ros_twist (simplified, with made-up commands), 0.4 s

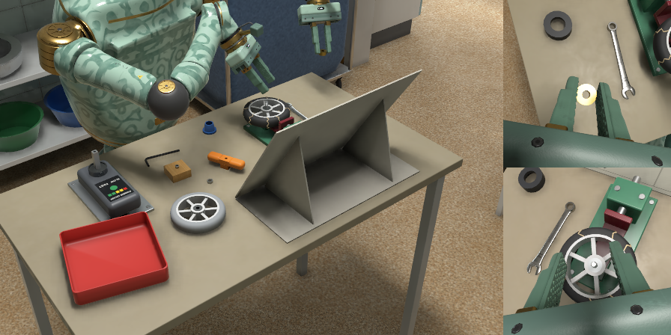R 431 128 961, 57 25 -78, 41 -91 0, 48. L 445 354 975, 44 -37 -82, -64 -77 0, 21. Camera 1387 -1023 1799, -53 60 -60, 76 65 -1

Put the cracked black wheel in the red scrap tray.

right_twist: {linear: {x: 0.005, y: -0.001, z: -0.103}, angular: {x: 0.00, y: 0.00, z: 0.04}}
right_gripper: {position: 0.045}
left_twist: {linear: {x: 0.000, y: 0.000, z: 0.000}, angular: {x: 0.00, y: 0.00, z: 0.00}}
left_gripper: {position: 0.000}
